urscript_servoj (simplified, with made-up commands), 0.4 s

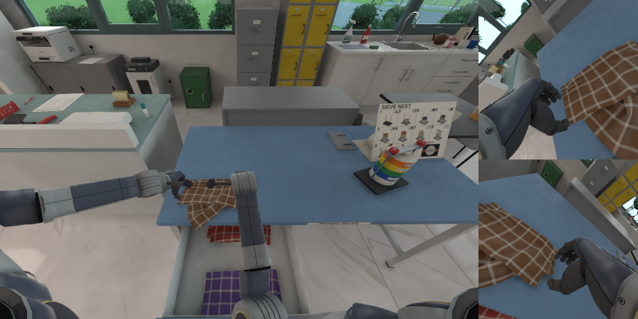R joints -67 38 56 84 -37 -66 8, 544 4 883, 5 0 -100, 100 0 5, 46, tips 15 17 124, 21 77 126, 4 78 125, -13 78 122, -28 80 109. L joints 54 85 -118 96 38 -41 73, 545 245 883, 5 0 -100, -100 0 -5, 47, tips 15 -16 124, 21 -78 125, 4 -78 126, -13 -78 122, -27 -80 109. Torso joints 613. Base. Head 0 44. Camera 115 2 1478, 72 0 -70, 0 -100 0
right: servoj([-1.1649, 0.6626, 0.9769, 1.4716, -0.6498, -1.1456, 0.1458])
right: rq_move(133)
right: set_thumb([0.015, 0.017, 0.124])
right: set_index([0.021, 0.077, 0.126])
right: set_middle([0.004, 0.078, 0.125])
right: set_ring([-0.013, 0.078, 0.122])
right: set_little([-0.028, 0.080, 0.109])
left: servoj([0.9418, 1.4902, -2.0537, 1.6704, 0.6691, -0.7171, 1.2714])
left: rq_move(130)
left: set_thumb([0.015, -0.016, 0.124])
left: set_index([0.021, -0.078, 0.125])
left: set_middle([0.004, -0.078, 0.126])
left: set_ring([-0.013, -0.078, 0.122])
left: set_little([-0.027, -0.080, 0.109])
set_torso([0.613])
set_base([0.000, 0.000, 0.0000])
set_head([0.0007, 0.7691])

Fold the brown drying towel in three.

right: servoj([-1.1785, 0.6332, 0.9809, 1.4340, -0.6489, -1.1000, 0.1908])
right: rq_move(155)
right: set_thumb([0.015, 0.020, 0.124])
right: set_index([0.021, 0.072, 0.126])
right: set_middle([0.004, 0.073, 0.125])
right: set_ring([-0.013, 0.074, 0.122])
right: set_little([-0.027, 0.077, 0.109])
left: servoj([0.9387, 1.4387, -2.0686, 1.6243, 0.6271, -0.6944, 1.2676])
left: rq_move(169)
left: set_thumb([0.016, -0.029, 0.122])
left: set_index([0.021, -0.071, 0.124])
left: set_middle([0.004, -0.073, 0.124])
left: set_ring([-0.013, -0.073, 0.122])
left: set_little([-0.027, -0.074, 0.109])
set_base([0.000, 0.000, -0.0001])
